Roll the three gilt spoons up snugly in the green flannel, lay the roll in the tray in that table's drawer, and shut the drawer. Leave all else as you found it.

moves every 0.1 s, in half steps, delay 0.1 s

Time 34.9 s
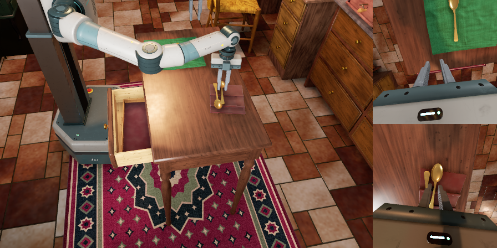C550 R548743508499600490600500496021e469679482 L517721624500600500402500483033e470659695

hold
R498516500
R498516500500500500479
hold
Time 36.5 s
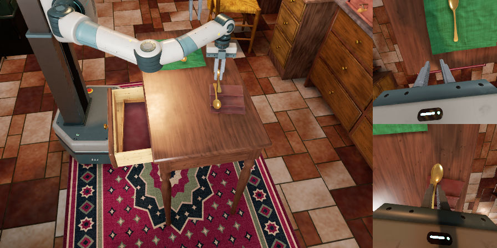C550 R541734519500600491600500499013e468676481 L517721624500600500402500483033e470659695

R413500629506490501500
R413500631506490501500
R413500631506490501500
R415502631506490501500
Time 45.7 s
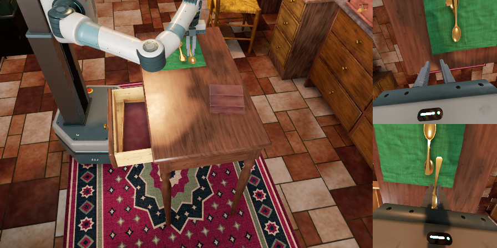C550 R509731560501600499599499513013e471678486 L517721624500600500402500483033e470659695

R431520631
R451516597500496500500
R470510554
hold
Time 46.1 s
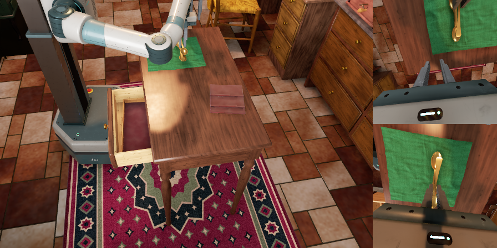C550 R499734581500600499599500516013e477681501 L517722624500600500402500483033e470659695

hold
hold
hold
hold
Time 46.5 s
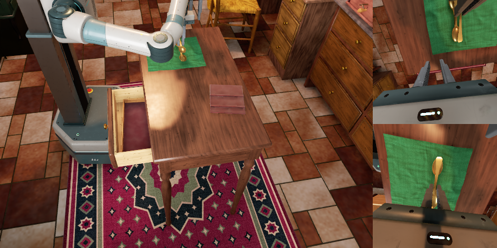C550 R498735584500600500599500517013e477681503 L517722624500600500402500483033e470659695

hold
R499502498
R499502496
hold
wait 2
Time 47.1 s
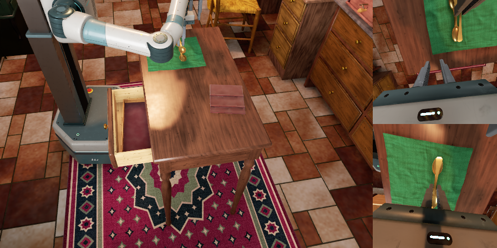C550 R498735583500600500599500517013e477681502 L517722624500600500402500483033e470659695

hold
R498520500
R500538500
R498548500
R498542500
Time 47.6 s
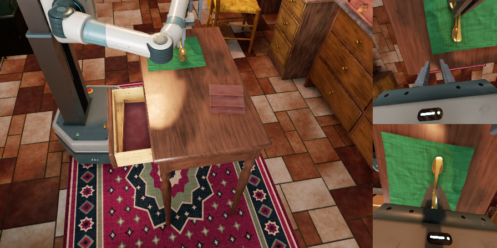C550 R498738583500600499599500517013e477683502 L517721624500600500402500483033e470659695

R498528500
R498516500500500498517
R498508500
hold
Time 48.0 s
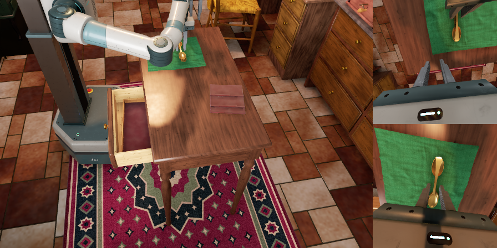C550 R498742583500600500599500517030e477686502 L517721624500600500402500483033e470659695

hold
R500496500
R507466496
R521438491500500500503e504454501 L499506496
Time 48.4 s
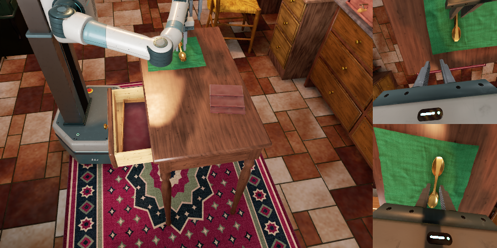C550 R498742583500600500599500517030e477686502 L517722624500600500402500483033e470659695

R554442475 L505530470
R589470457 L512560443
R617504445 L518586420
R629524440 L522600415
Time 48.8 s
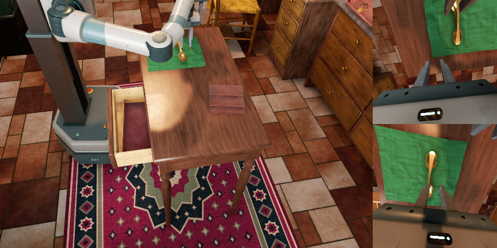C550 R510735578500600500599500517033e477680501 L519728618500600500402500483033e473663689

R618548452 L515604432
R596570465 L509604457e515554456
R561576480 L501588480
R533566492 L500566492
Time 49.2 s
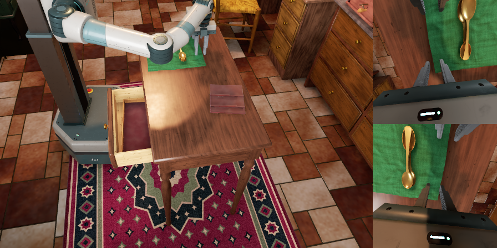C550 R525742572499600500599501517033e477682502 L521742609500600500402500483033e475670681

R511544497 L499540498
R502528500 L498522500
hold
hold
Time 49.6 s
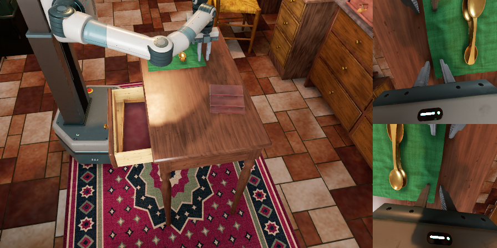C550 R528749571500600500599500517033e477687503 L521748609500600500402500483033e476674680

L498510500
R498508500500500500467 L498510500500500500467
hold
hold
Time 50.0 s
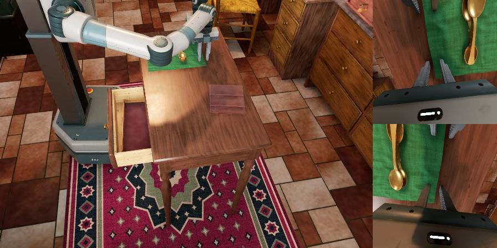C550 R528749571500600500599500517016e477687503 L521748608500600500402500483019e476674680

hold
hold
hold
hold
R484480498500500498500 L484482500501500496500
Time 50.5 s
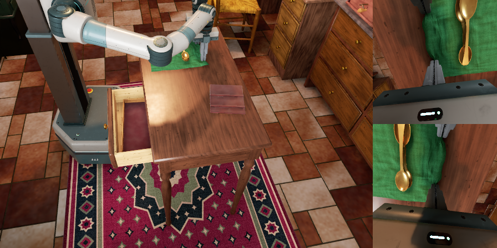C550 R528749571500600500599500517002e477687503 L521748608500600500402500483002e476674680

R468454496501500494500e495472472 L470456496502500492500
R451432491503500488500 L450434493503500488500
R437422490503500486500 L437424490503500486500
R425438487503500482500 L425436487503500482500
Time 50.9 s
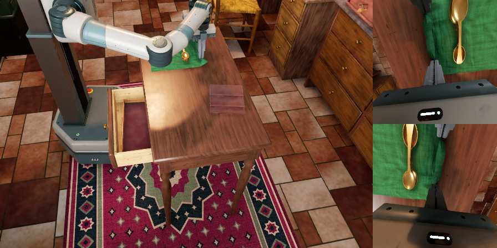C550 R522741570505600501598495517002e475683496 L515741607505600501402505483002e475669683

R419456486503500480500 L419458486503500480500e491456518
R415480485504500476500 L415480485504500476500e494464509
R415496485505500472500 L417496487505500472500e497476503
R421514486505498470500 L422512488505500470500e501492494
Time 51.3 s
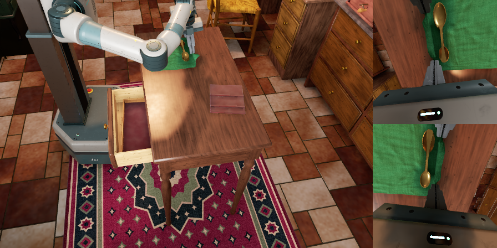C550 R510735568518598503597482517002e471682486 L503735605518598503403518483002e474663686

R431526488505498470500 L433524489505500470500e505502487
R448530493506500477500 L451530491504500476500e506508483
R468526496504500483518 L469526494504500483518e506506483
R484516498 L482516497
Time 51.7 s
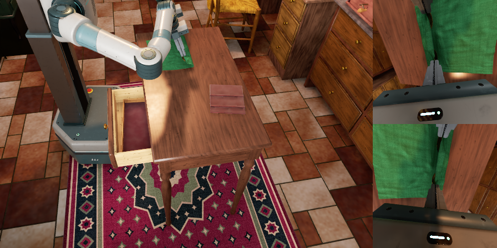C550 R501739566532594506593467516014e467685479 L494739604532595505407533483005e474664684

L492508500501500496500
hold
R492502500500500502500 L491504502500500502500
R466504495497500512500 L466506495497500512500
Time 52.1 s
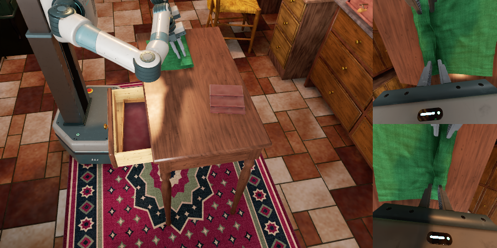C550 R500740566534594506592465516020e466686478 L493740603534594506408534484020e475664683

R435504489496500526511 L435504489496500524511
R397494484493500535500 L397494482493500535500
R370482477492500541511 L370482477493500542500
R352482474492500539500 L352482474492500539500e503500488
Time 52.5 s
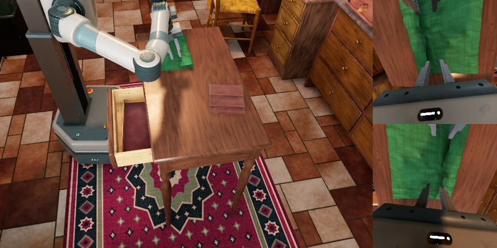C550 R487739564519598503597480517033e466685478 L480739601519598503403519483031e475665683

R346494473493500535500 L348492473493500535503e505504479
R362524475495500528500 L361524477495500528500
R386552479497500520500 L385552481497500520500
R425566487497500514500 L422566488
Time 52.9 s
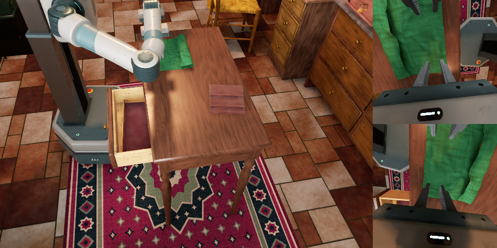C550 R468739560505600501598495517033e465685477 L461739598504600501402504482034e476666680

R458562493 L458560493
R482544497 L482542497499500504500
R494526500 L494526500
L498514501
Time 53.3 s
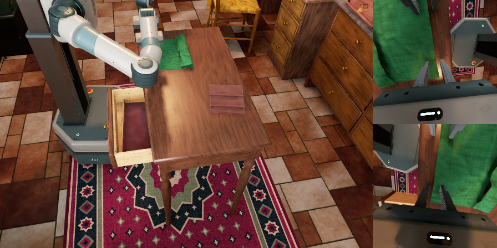C550 R461748559500600500599500517033e463691475 L454748597500600500402500482034e477673677

R498506501
R498506501500500500467 L498506501500500500466
hold
L498506501
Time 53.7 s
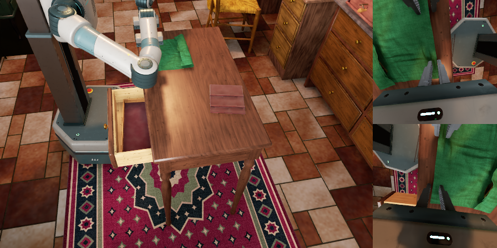C550 R461749559501600500599499517003e463692475 L454748597500600500402500482002e477674677

hold
hold
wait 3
R516470504 L517470504
R535434507 L537436507
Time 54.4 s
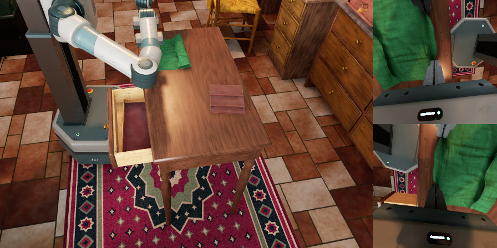C550 R461749559501600500599499517002e463692475 L454748597500600500402500482002e477674677

R557402512 L557404510
R566392515500500502500e522418520 L566394515500500502500
R575398515499500504500e521406522 L577398515499500504500e488450524
R584404517499500506500e516402527 L584404517499500506500e486448531
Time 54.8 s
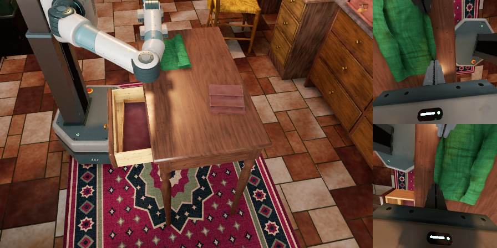C550 R469735561499600500599501517002e466680478 L462735598499600500402499482002e475664682

R594414518498500508500e519416532 L594416518498500508500e487458528
R600424519500500508500e520418542 L600424519498500510500e488462522
R608442521499500510500e521430549 L608444521498500510500e494476509
R614464521498500510500e525452556 L614466523497500512500
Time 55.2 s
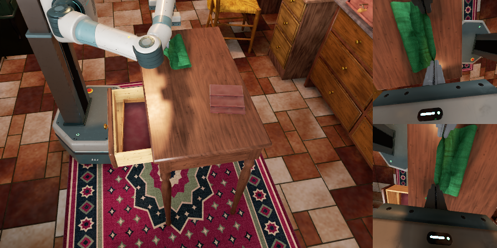C550 R482723563495600499598505517002e469670482 L475723600495600499402495482002e473659685

R620490522497500512500e530480568 L618492524497500512500
R620514522497500512500e534498579 L620514524497500512500
R612536520497500512500 L610536522499500512500
R601554518498500510500 L600554519499500510500
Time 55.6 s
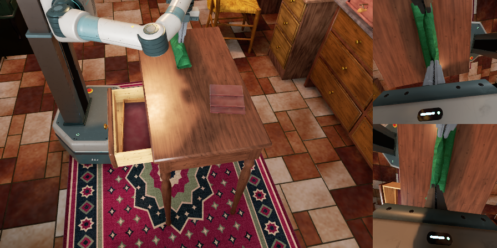C550 R503719567486599498598514517002e474665494 L496719604487599497402487483002e474661684

R585568515498500508500 L585568515500500508500
R571580512499500506500 L571578514499500506500
R555586510499500506500 L555586512499500506500
R544590507 L541590508499500504500
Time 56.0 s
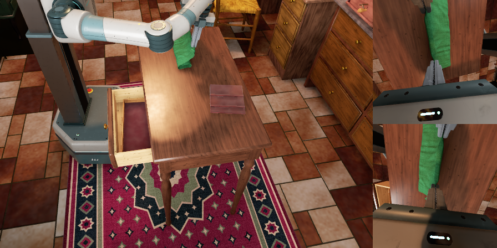C550 R515727569481598497597519517002e477669502 L509727606482598497403481483002e476666680

R526590504 L526588504e507544481
R512586501 L512584501
R502568500 L502566500
R498548500500500500518 L496548499500500500518
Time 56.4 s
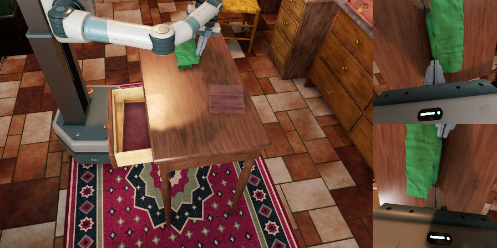C550 R521741570479598497596521517002e479677507 L514741607479598497404479483002e476674678

L496526501
R496512501
hold
R500500502499500498500 L502500500500500498500
